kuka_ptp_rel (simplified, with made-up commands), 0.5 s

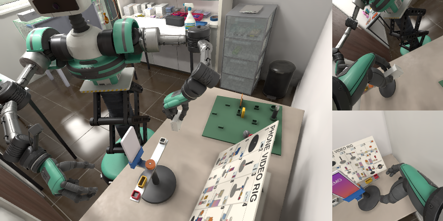R joints 83 8 -77 55 106 -40 23, 610 164 212, -31 70 -64, 92 40 -1, 72, tips 14 3 124, 24 90 126, 6 91 125, -10 40 66, -21 39 60. L joints 58 88 -47 93 126 -100 -100, 369 417 221, 7 -2 -100, 31 95 0, 15, tips 15 -32 124, 24 -62 126, 6 -61 125, -10 -42 56, -22 -42 51. Torso joints 267. Base. Camera 869 474 721, -72 -14 -68, -7 99 -12

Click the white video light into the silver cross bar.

R: PTP_REL {A1 -0.04, A2 -0.01, A3 -0.05, A4 0.04, A5 -0.04, A6 0.07, A7 0.04}
L: PTP_REL {A1 7.91, A2 -11.70, A3 -3.98, A4 -2.21, A5 -5.28, A6 0.31, A7 8.70}
L: GRIP(0.3)
